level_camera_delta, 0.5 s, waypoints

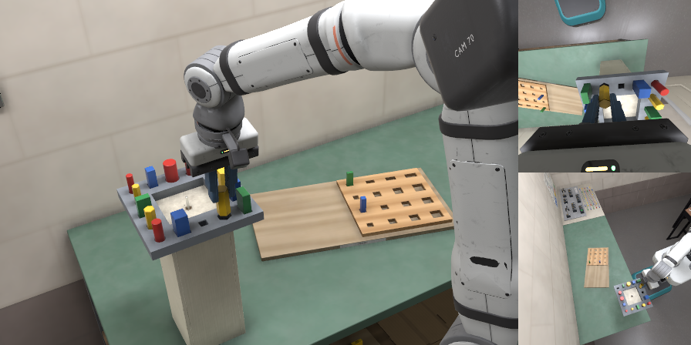R -102 582 804, -8 98 16, -89 0 -45, 19. Camera 1738, -4 56 83, 100 7 0

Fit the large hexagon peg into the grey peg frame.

R500516500500500500491
